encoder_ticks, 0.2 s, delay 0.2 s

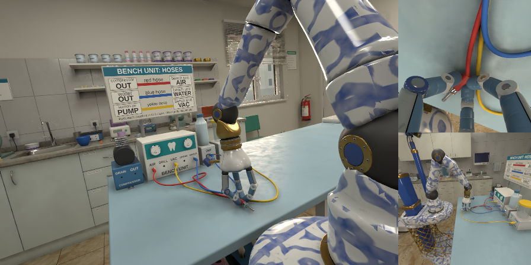R joints 26 22 31 130 -18 41 106, 369 4 15, -14 -2 -99, 4 -100 1, 5, tips 0 -13 145, 5 8 143, -5 8 143. Torso joints 496. Base. Camera -29 306 299, 89 -43 -16, -45 -88 -12
2347,2298,2400,3523,1846,2512,3252,5,0,-13,145,5,8,143,-5,8,143,496,0,0,2048

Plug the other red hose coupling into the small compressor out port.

2373,2230,2426,3510,1906,2581,3202,29,0,15,127,-22,-13,116,22,-13,116,496,0,0,2048
